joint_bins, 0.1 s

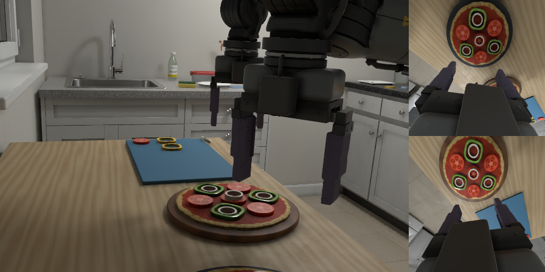R joints 78 17 -116 123 -71 -25 122, 256 -70 1029, 0 0 -100, 95 -31 0, 78. L joints -13 16 -11 123 38 -111 18, 333 279 1034, 0 0 -100, 64 -77 0, 94. Torso joints 725. Base. Camera 543 667 1180, -28 -93 -23, -96 28 4

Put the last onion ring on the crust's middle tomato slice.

128 128 128 128 128 128 128 246 128 128 128 128 128 128 128 255 128 128 128 128
